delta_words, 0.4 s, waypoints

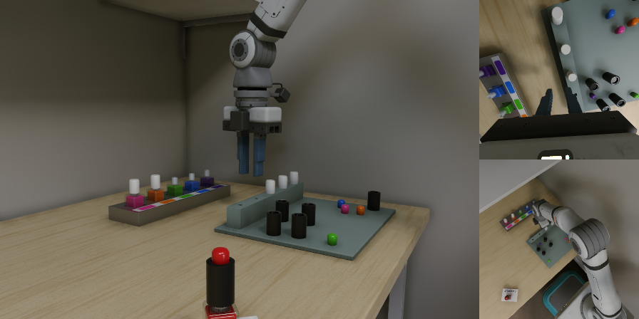R 23 134 791, 0 100 0, 74 0 -67, 26. Camera 225, 0 14 99, 100 -1 0

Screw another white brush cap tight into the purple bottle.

R right 38 down 3 near 2 ccw 9
